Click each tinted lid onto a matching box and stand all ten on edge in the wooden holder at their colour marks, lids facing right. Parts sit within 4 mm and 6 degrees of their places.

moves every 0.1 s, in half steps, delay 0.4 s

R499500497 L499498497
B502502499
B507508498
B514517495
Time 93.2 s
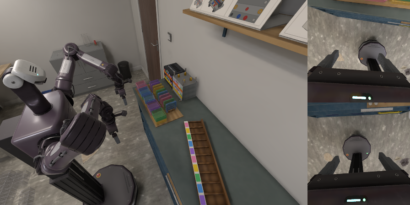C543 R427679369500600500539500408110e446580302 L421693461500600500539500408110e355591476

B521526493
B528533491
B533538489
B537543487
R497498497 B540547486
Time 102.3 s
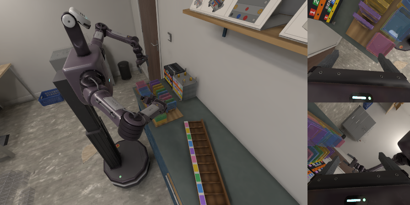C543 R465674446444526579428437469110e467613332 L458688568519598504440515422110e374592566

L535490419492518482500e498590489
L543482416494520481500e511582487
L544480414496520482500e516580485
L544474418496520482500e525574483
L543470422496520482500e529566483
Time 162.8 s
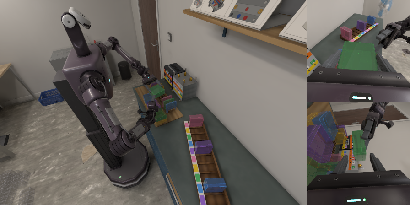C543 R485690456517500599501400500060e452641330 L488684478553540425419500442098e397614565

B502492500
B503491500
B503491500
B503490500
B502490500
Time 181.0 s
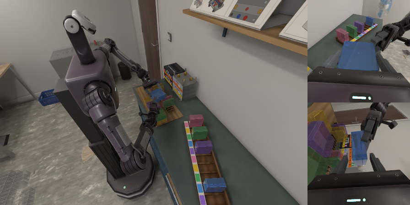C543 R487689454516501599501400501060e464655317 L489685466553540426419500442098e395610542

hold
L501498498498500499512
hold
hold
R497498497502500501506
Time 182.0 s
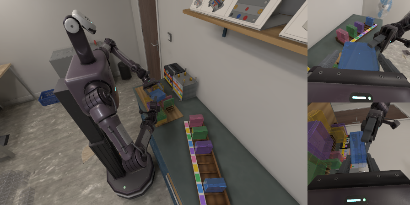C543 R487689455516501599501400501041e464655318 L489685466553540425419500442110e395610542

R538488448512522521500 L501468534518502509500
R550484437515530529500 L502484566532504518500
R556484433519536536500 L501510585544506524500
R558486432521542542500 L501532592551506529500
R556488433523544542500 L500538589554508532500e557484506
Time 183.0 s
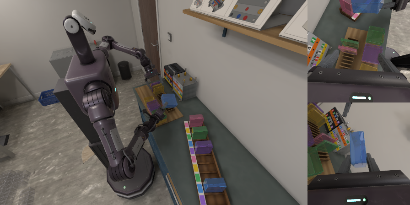C543 R508684430561498579539414468041e451654308 L489686494530585456414504449110e399603543

R543494439521544543500 L497532590557508531500
R540494440521544542500 L497536592557508531500
R541496438521544542500 L496546583551506529500
R539496438521544542500 L497556569543506524500
R539496438521542542500 L498556542527504514500
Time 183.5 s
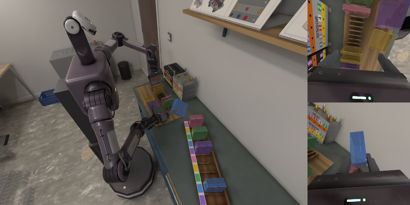C543 R521683413586516549549444433041e445656307 L489695518501600506410503457110e424598538

R540496436521542542500 L498548516513502505500
R539498438521540542500 L497528503
R540500440520538539500
R547510438517536536500
R551522440516534533500
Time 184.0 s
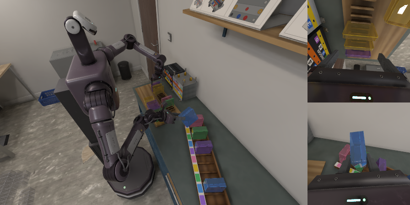C543 R533682396587545518531478408041e445658310 L489709534484592537408500461110e442603529

R540532459511524523500
R529534483506514513500
R518522496
R507506498
L497498497
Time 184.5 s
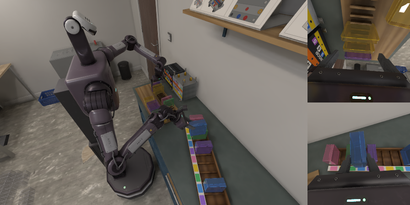C543 R546687381572569502504499400041e436672327 L488710534485592537408500461110e442604529

hold
hold
hold
R498498499
hold
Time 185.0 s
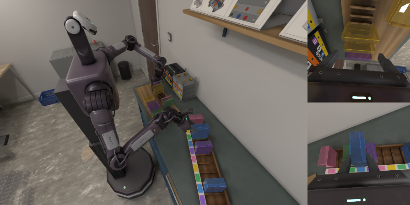C543 R548690380571571501501500400041e437672329 L489710534485592537408500462110e442604529

R496498499
hold
hold
hold
L498512499498500499500
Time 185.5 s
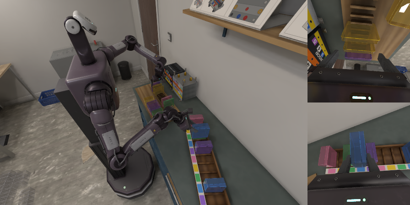C543 R548690380571571501501500400041e437672329 L489710534485592537408500462110e443604529

L498528499494498498500
L496544499494498498500e509520493
L497552503e515524486
L496548501
L496534499500500500479
L496516499
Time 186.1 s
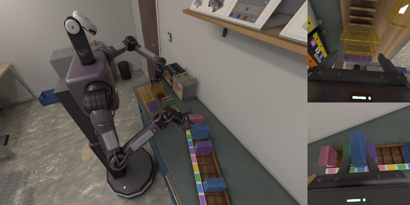C543 R548690381571571501501500400041e437672329 L488716534485593534408500460110e443607528

L498504499
hold
hold
hold
R500500500 L498494499
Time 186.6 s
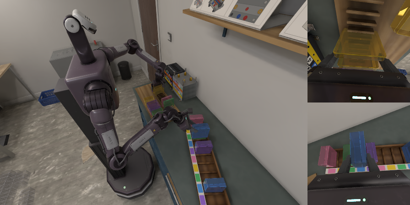C543 R548690381571571501501500400041e437671329 L488724534485593534408499461106e445611526

R504512499 L498476499
R509526499501502498500 L498454499
R511540498 L498424499
R510552497 L499400497498500499500
R505560498 L503390492487502493500e459446526
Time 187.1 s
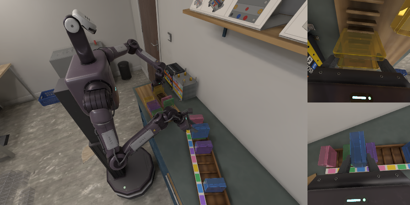C543 R549691381570571501501500400041e437671329 L488722534485593534408500461098e444610527

R503560499 L503396484474502489500e440452532
R502550501 L494428464457504485500e419474537
R504536499 L483464445446506479500
R506524500 L475490438441508475500
R508518501 L470502434439508474500
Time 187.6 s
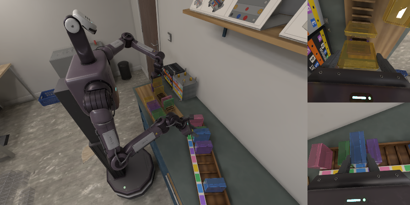C543 R552706380571570500500500400041e438671329 L489697533490596525408501462098e433597534

R507516498 L465510432439506476500
R501518498 L460516433440506477500
R497518497 L455524435441506475500
R497514497 L451534436441506475500
R497508497 L450548444443506475500
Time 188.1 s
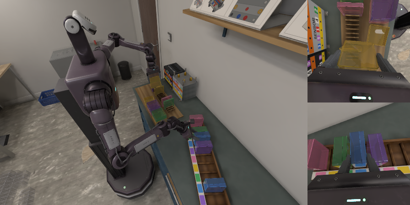C543 R554713381571570500500500400041e439672331 L482693516511595471406501467098e404602542

L453560453445506476500
L461572467452506479500
R501500498 L467578480461504484500
L477568487477502492500
L488554492e536532494
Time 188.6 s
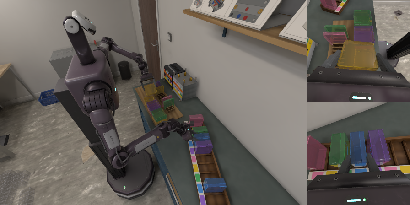C543 R553717381571570500500500400041e439673331 L470704501527562426405506471098e392608542

L495528496
L497510497
hold
hold
hold
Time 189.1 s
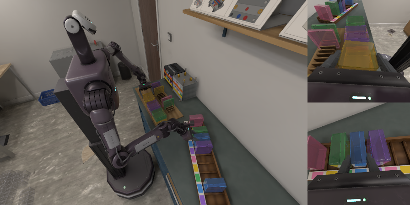C543 R554717381571571500500500400041e439672331 L466719498529545415404508472098e402617541

hold
L499496497
hold
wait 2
R499500497500500500510 L501512498
R499500497500500500504 L503526499
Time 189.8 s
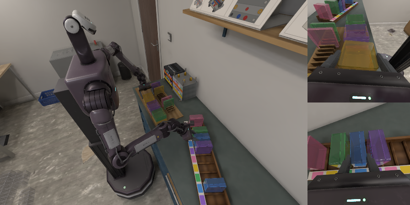C543 R554717381571570500500500400041e439672331 L466719498529545416404508471098e402617541

L503526499
L501518498
L501510503
L504502508
L504502508495500502500
R496498499 L501508503487500506500
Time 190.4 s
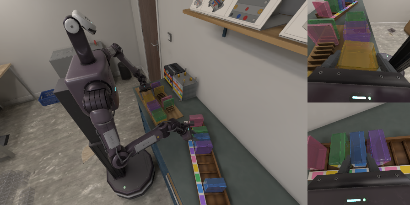C543 R554717381571571500500500400050e439672331 L467724498529545415404508472098e405621540

R490490499 L500512500485500507500
R482480498 L500512500487500506500
R469470497 L497510497494500504500
R458462498499498497500 L497504497499500502510
R450456503495490490500 L499498497500500500507
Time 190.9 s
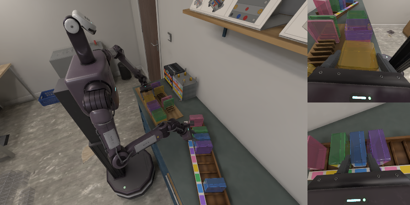C543 R553717381571570500500500400045e438672331 L468726500528540413404503471098e408627538

R447456513492482482515 L499498497
R448464520488476474500 L499498496503500499500
R453474526485472471500 L500496494504500499500
R456478529484470469500 L501494492506500502500
R458480529485470469500 L499494491506500502484
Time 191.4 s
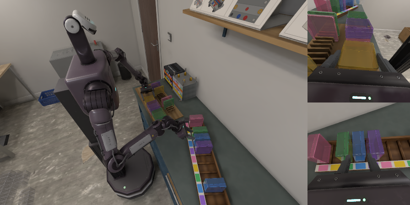C543 R543707382575567502506497400045e433668320 L468728500526537411404499471098e409629537

R460484528485470469500
R462484529484470469500 L499500497
R462486529484468469500 L499506497502500501500
R462486529485468469500 L499512497
R464488530485470469500 L499518497504500501500
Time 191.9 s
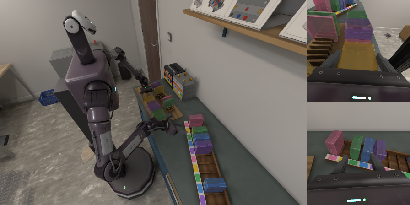C543 R530700390587545517529478407060e432660310 L468728498526540412404500471098e409626538

R466490530485470469500 L499524497508500503500
R466490530485468469500 L499528497
R466490530484468469500 L499530497508500501500
R466490530484470469500
R465490532485470469500 L498526499
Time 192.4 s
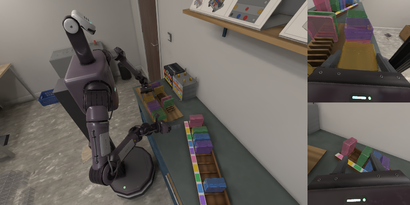C543 R520696398590523538544454423060e432656306 L468728499526540412404500471098e410628538

R464490534485468469500 L499510497504500501500
R464490534484468469500 L499488497500500500500
R461490531484470469500 L499470497
R456488527485470469500 L497452497
R452488527485468469500 L493430495
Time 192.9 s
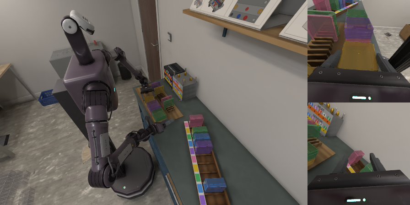C543 R510694407579505562546430446060e435652302 L468728499526541413404500472098e410627538

R453490530485468469500 L498408495498498499500
R456492533485470471500 L505394491498492499500
R459494536483470471500 L513388481500486500500
R460494541484468469500 L525392460500480500500
R459494545485468469500 L537406439498478499500
